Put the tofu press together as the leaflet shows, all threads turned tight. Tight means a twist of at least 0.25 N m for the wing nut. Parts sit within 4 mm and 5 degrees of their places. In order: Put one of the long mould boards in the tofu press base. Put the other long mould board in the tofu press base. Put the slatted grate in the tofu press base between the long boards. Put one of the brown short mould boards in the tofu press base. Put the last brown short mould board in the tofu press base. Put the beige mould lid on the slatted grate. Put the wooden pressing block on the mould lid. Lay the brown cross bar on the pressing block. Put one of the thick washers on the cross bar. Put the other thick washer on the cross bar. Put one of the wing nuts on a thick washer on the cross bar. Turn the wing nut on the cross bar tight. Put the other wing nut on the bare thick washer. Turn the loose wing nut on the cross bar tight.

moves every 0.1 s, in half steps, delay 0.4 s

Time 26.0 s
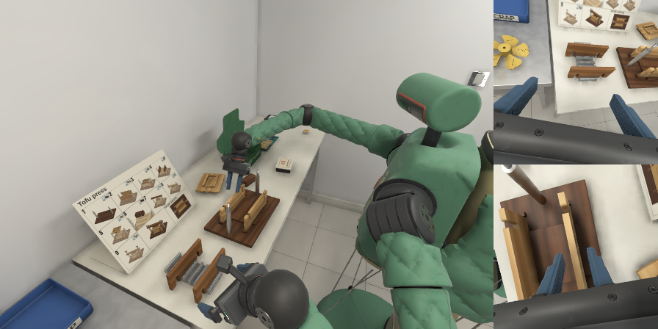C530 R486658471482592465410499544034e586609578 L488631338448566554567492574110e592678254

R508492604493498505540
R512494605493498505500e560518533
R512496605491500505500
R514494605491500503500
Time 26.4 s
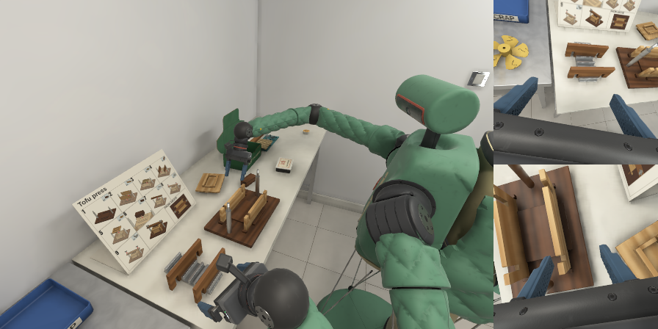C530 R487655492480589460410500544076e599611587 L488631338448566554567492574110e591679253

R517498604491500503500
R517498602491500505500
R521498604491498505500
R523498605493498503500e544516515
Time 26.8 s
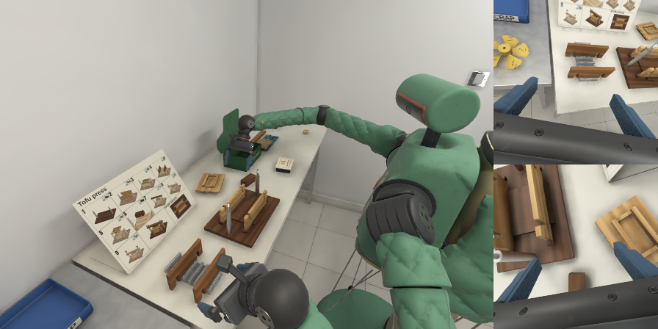C530 R489654515477586454410500544110e613615595 L488631338448566554567492574110e592679253

R523498605493500503500e546508515
R525498603491500505500 Le494496497
R527500603491500505500
R527496601491500505500
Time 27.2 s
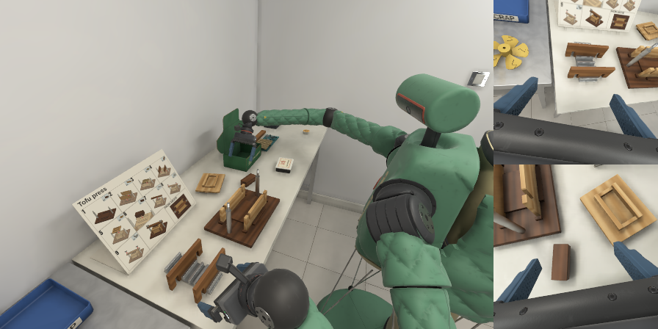C530 R493654537476582448410500543110e626620600 L488631338448566554567492574110e592679253

R529502600491500503500
R531500600493500503500
R533500600493500505500
R534500598491498505500
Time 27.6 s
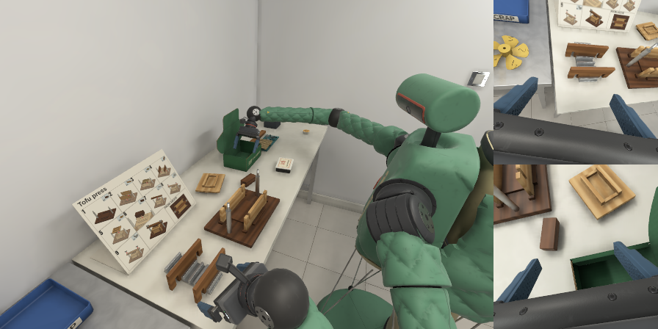C530 R498654560473578443410500543110e637622604 L488631338448566554567492574110e592679253

R537502603491498503500
R538502599493500503500e514504502
R538500597493500503500e510502502
R540500597491500505500e506506501
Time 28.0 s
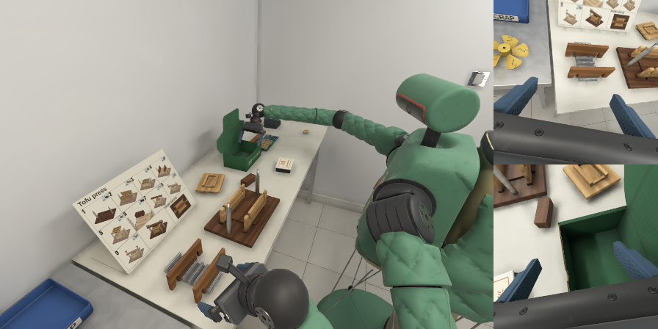C530 R505655582471573439409500542110e646625605 L488631338448566554567492574110e592679253

R542504595491500505500e502510500
R544504594493500503500e498506500
R544506594493500503500e492504499
R546506594491500503500
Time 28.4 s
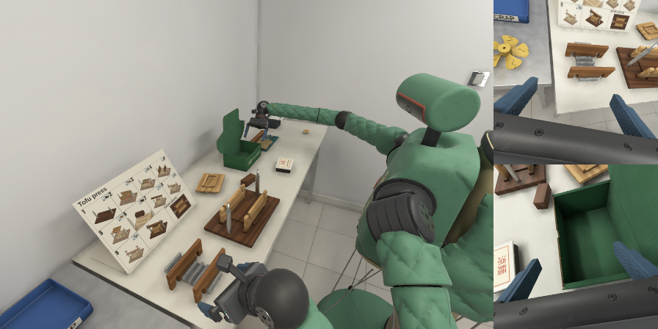C530 R513655604470569434409500542110e651627606 L488631338448566554567492574110e592679254

R549508592491498503500
R551512593493498505500
R548514586493500503500
R541520573494500501500
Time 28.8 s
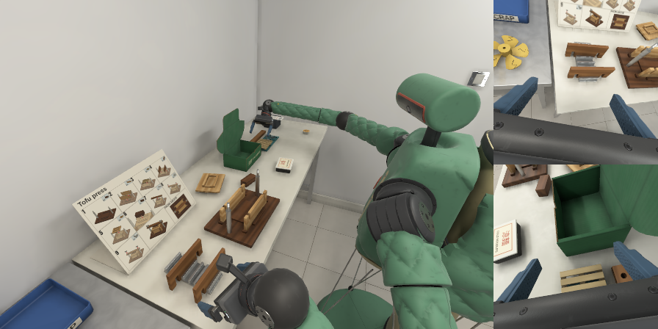C530 R522657625468564430409500542110e653628606 L488631338448566554567492574110e592679253

R529522549496500501500
R515514522
R505502505
hold
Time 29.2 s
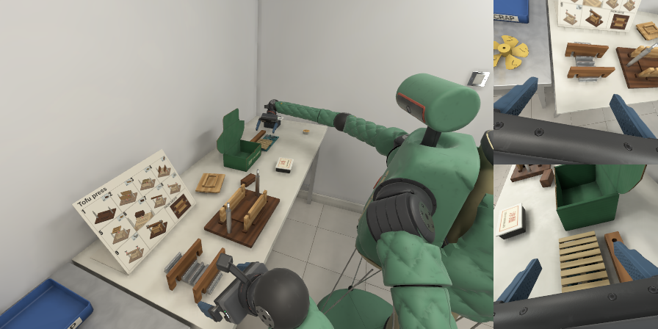C530 R533660645467558426409500541110e650629605 L488631338448566554567493574110e592679253

hold
hold
hold
R500498498
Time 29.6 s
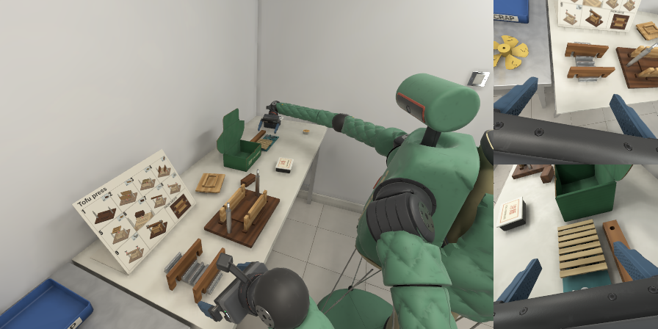C530 R535663649466557425409500541110e647630605 L488631338448566554567493574110e592679253

hold
R501498496
hold
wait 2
R502516500
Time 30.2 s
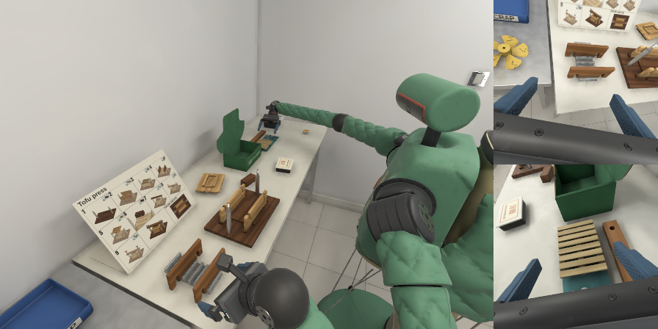C530 R535663649466557425409500541110e647630605 L488631338448566554567493574110e592679253

R500536500
R498552500
R498554500
R500552500
R502540498
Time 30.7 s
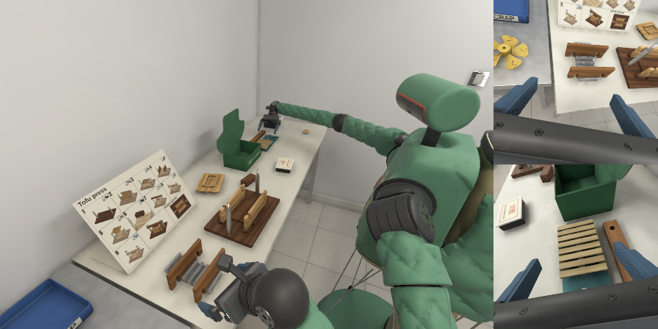C530 R535665649466557425409500541110e647631605 L488631338448566554567493574110e592679253

R502518498
R502504498
hold
hold
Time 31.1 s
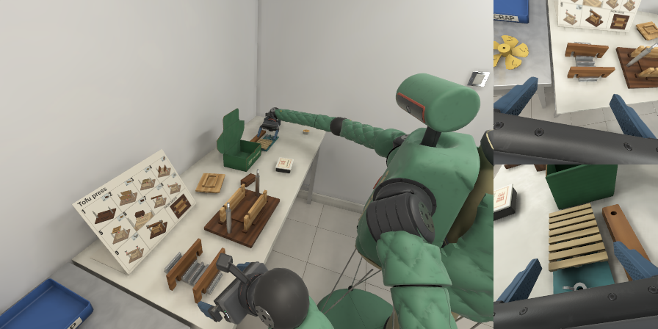C530 R535677650466557425409500541110e644636603 L488631338448566554567493574110e592679253

R502498498500500500460
R502496498500500500460
R502496498500500500460
R502496498502500502460
R502496498500500502490
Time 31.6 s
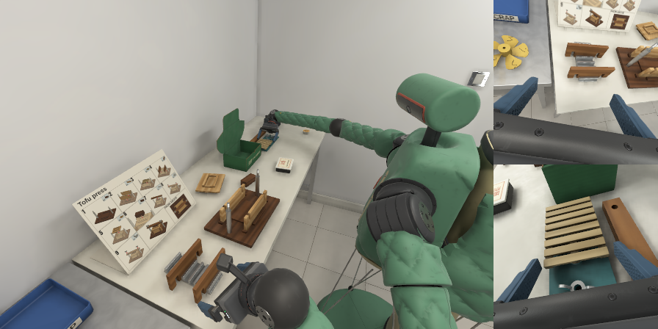C530 R535680650466557425409500541110e644637603 L488631338448566554567493574110e592679253

R502498498500500500490
R500480498500500500490e486486500
R503448496
R503422492
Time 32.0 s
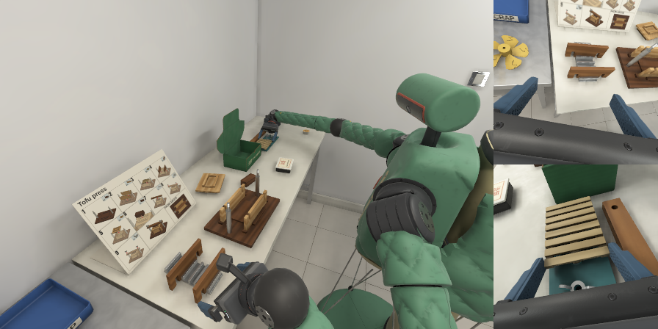C530 R535680650466557425409499541095e644637603 L488631338448566554567493574110e592679253

R500408486
R498406475
R497406465
R495412451
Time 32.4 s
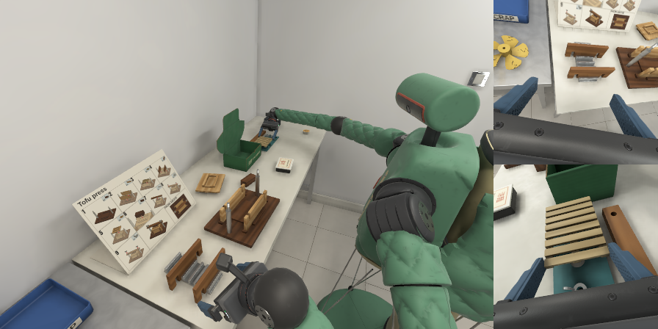C530 R535673649466557425409500541095e645634604 L488631338448566554567493574110e592679254

R493416440
R491424428
R493432416e530482505
R491442412
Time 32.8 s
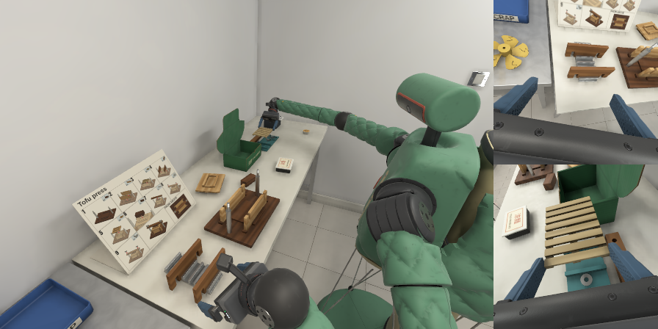C530 R534654643466557426409500541095e651628606 L488631338448566554567493574110e592679253

R490448407
R487458401
R487464401500502500500
R487468397e510492502
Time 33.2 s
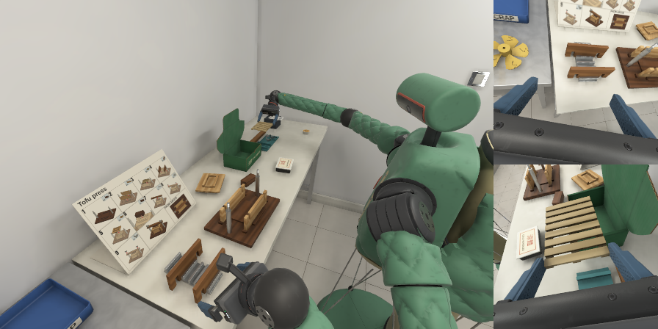C530 R532639627466558426409500541095e659624607 L488631338448566554567493574110e592679253

R490474395
R488478393
R488484395
R488486395
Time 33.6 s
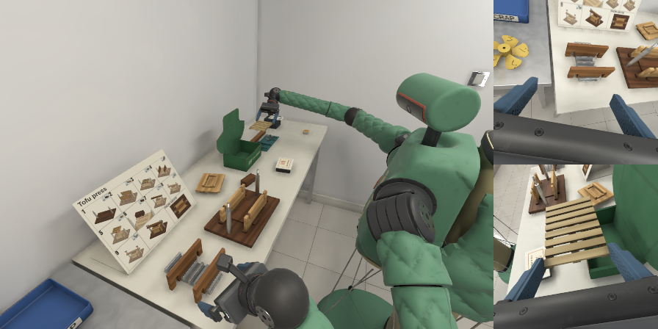C530 R528630606465558426409500542095e665622608 L488631338448566554567492574110e592679253

R488488395e488496500
R488490395498502502500
R488490393
R488492391
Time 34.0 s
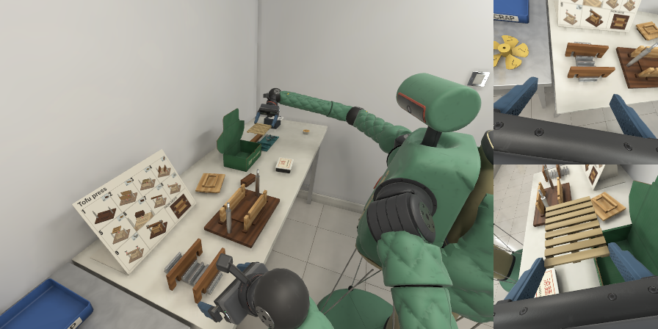C530 R525626582465558426409500542095e667621608 L488631338448566554567492574110e592679253

R488496391
R488498395e462498496
R488498393e458496496
R488498393500502500500e456494495
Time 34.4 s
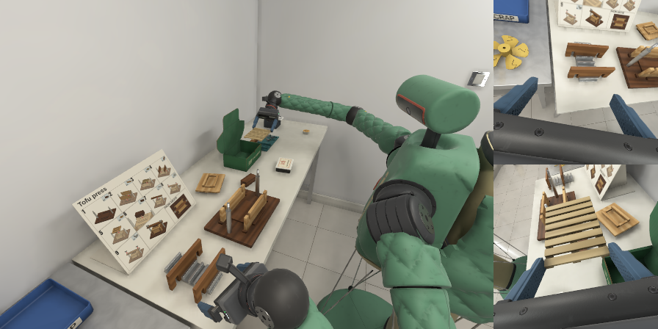C530 R522625559464557426410500543095e665621608 L488631338448566554567492574110e591679253

R490502393e456496495
R490502395
R489506397
R489512397
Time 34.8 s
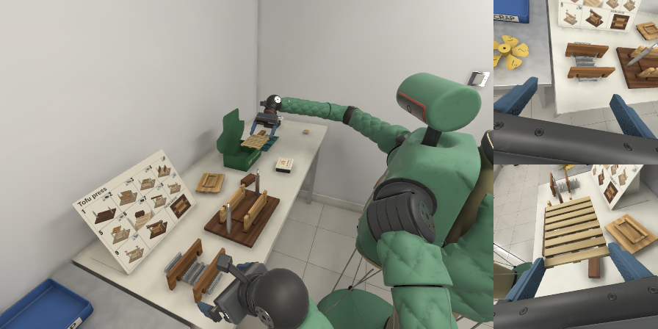C530 R518625535464557426410500543095e658620607 L488631338448566554567492574110e592678253

R489518399
R490524405e443500487
R493534412e449502488
R494544430
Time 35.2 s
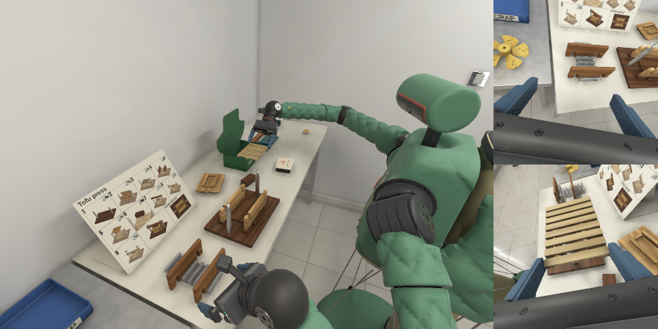C530 R515627512464558427410500544095e648619606 L488631338448566554567492574110e592679253

R499552455
R501554478
R503558492
R502544498
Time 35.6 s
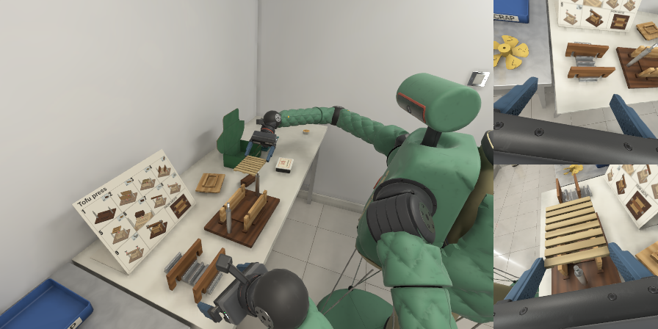C530 R512634492464558427410500544095e636619603 L488631338448566554567492574110e592678253

R502520500500502500500
hold
hold
hold
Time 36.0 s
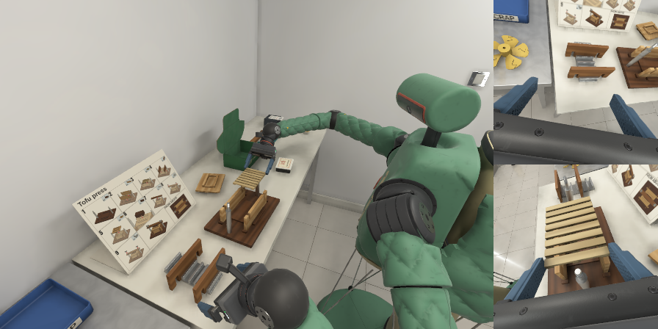C530 R512646487464557426410500544095e633625602 L488631338448566554567492574110e592679253

hold
R504498503
R505498505
hold
hold
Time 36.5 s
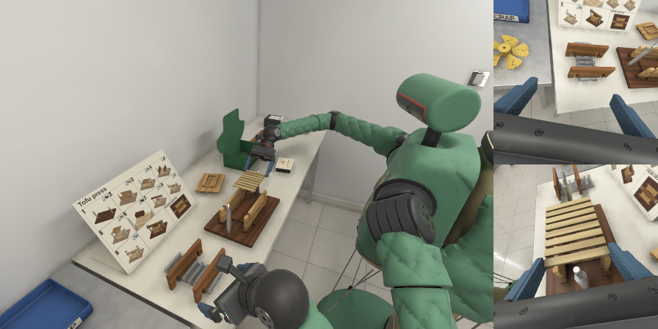C530 R512648487463558427411500545095e633626602 L488631338448566554567492574110e592679253

hold
R502500500
R502510500
R504532501e502514500
R504552501
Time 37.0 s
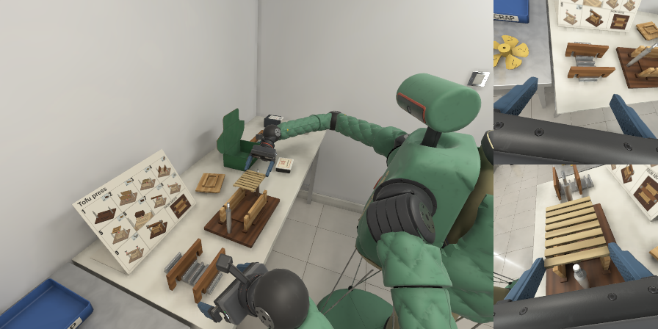C530 R512648488463558427411500545095e634626602 L488631338448566554567492574110e592679253

R502560500
R502560500
R504554501
R504548501
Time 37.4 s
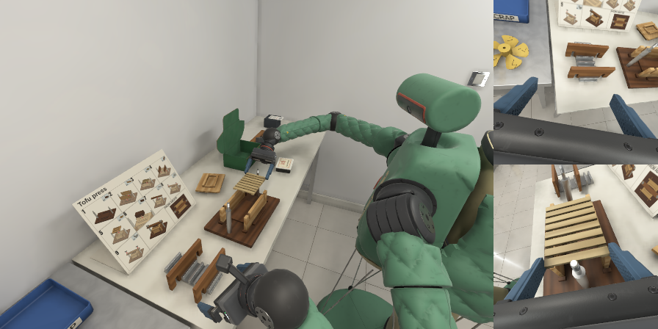C530 R512653488463558427411500545095e634627602 L488631338448566554567492574110e592679253

R502546500
R502544500e499522496
R502542500e497518495
R504536501
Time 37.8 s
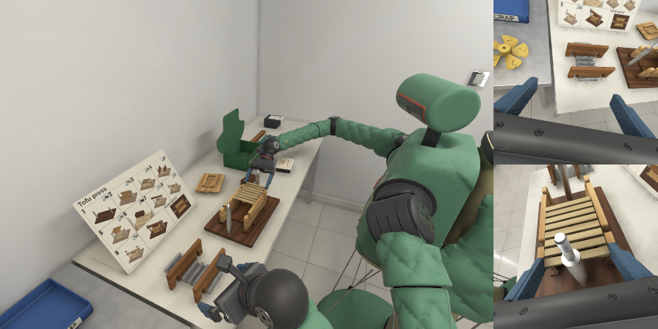C530 R512666488463557427410500545095e635634601 L488631338448566554567492574110e592679253

R504520501
R502504500
R502498500
hold
